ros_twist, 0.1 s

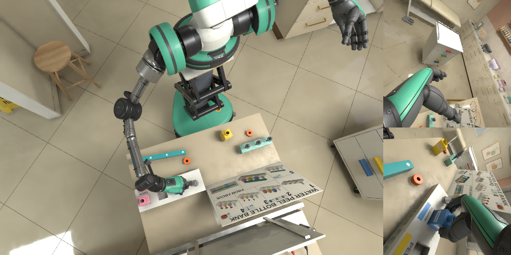R 526 -411 89, 38 -5 -93, 15 99 1, 41, tips 15 18 124, 23 74 125, 6 74 125, -10 43 56, -22 42 51. L 384 316 545, 86 -39 -34, -22 -87 44, 96, tips 15 12 123, 21 -106 124, 4 -106 125, -13 -107 122, -28 -104 102. Base. Camera 543 -348 1110, -24 12 -96, 45 89 0

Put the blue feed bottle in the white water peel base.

right_twist: {linear: {x: -0.004, y: -0.008, z: 0.029}, angular: {x: 0.00, y: 0.00, z: 0.00}}
right_gripper: {position: 0.043}
right_thumb: {thumb_x: -0.001, thumb_y: -0.013, thumb_z: 0.000}
right_index: {index_x: 0.001, index_y: 0.020, index_z: -0.002}
right_middle: {middle_x: 0.001, middle_y: 0.019, middle_z: 0.000}
right_ring: {ring_x: 0.000, ring_y: 0.000, ring_z: 0.000}
right_little: {little_x: 0.000, little_y: 0.000, little_z: 0.000}
left_twist: {linear: {x: 0.000, y: 0.000, z: 0.000}, angular: {x: 0.00, y: 0.00, z: 0.00}}
left_gripper: {position: 0.096}
left_thumb: {thumb_x: 0.000, thumb_y: 0.000, thumb_z: 0.000}
left_index: {index_x: 0.000, index_y: 0.000, index_z: 0.000}
left_middle: {middle_x: 0.000, middle_y: 0.000, middle_z: 0.000}
left_ring: {ring_x: 0.000, ring_y: 0.000, ring_z: 0.000}
left_little: {little_x: 0.000, little_y: 0.000, little_z: 0.000}
cmd_vel: {linear: {x: 0.000, y: 0.000}, angular: {z: 0.00}}
